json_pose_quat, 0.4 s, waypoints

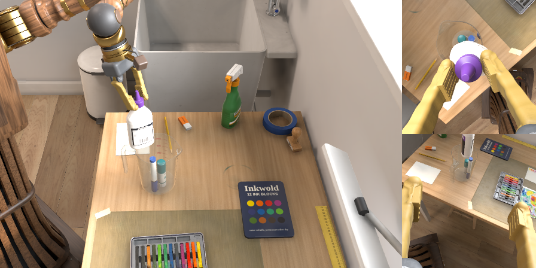R 377 -29 399, 37 79 -49, 87 -48 -11, 100. L 507 279 331, 33 8 -94, 24 -97 1, 28. Camera 1199 -274 1062, -47 54 -69, 74 68 3
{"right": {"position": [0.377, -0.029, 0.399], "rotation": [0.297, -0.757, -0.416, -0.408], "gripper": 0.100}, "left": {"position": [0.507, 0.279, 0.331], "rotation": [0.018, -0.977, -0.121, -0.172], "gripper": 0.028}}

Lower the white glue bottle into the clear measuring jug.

{"right": {"position": [0.376, -0.029, 0.398], "rotation": [0.296, -0.757, -0.416, -0.408]}, "left": {"position": [0.501, 0.324, 0.319], "rotation": [0.033, -0.967, -0.186, -0.172], "gripper": 0.023}}
